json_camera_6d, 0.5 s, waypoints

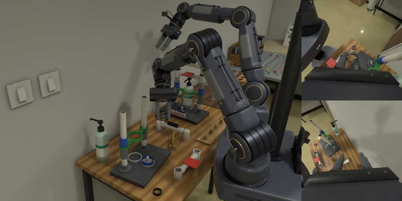R 51 -276 1392, -56 82 7, -46 -38 80, 48. L 52 68 1088, 1 96 -29, -100 0 -2, 32. Base. Camera 791, 1 -90 -43
{"right": {"position": [0.051, -0.276, 1.392], "rotation": [-0.685, -0.419, -0.595, -0.464, -0.379, 0.801], "gripper": 0.048}, "left": {"position": [0.052, 0.068, 1.088], "rotation": [0.023, -0.290, -0.957, -1.000, 0.000, -0.024], "gripper": 0.032}, "base": [0.000, 0.000, 0.000]}

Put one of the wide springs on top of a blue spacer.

{"right": {"position": [0.142, -0.374, 1.464], "rotation": [-0.756, -0.543, -0.366, -0.130, -0.423, 0.897], "gripper": 0.048}, "left": {"position": [-0.043, 0.021, 1.045], "rotation": [-0.460, -0.368, -0.809, -0.780, -0.269, 0.565], "gripper": 0.020}, "base": [0.000, 0.000, 0.000]}
